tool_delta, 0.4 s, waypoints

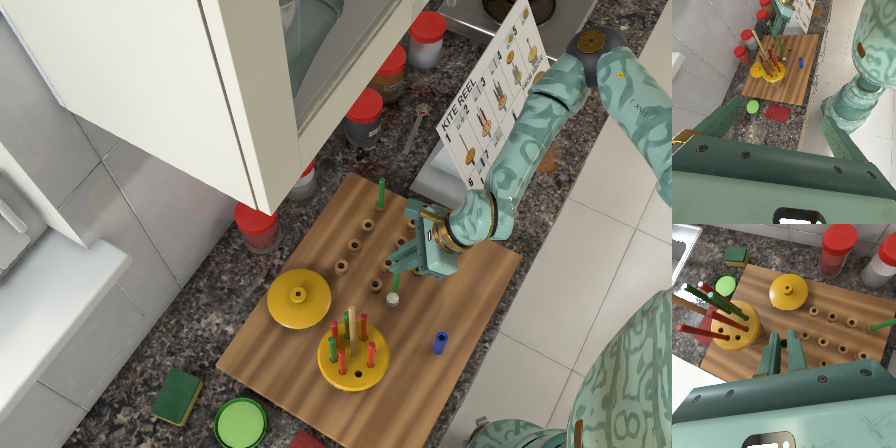R 70 1066 489, -63 78 -1, -2 0 100, 11. L 34 815 -38, 4 67 74, 83 39 -39, 110. Camera 1325, -3 88 47, 100 3 0

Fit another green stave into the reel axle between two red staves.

R540348482502500497490 L500500500
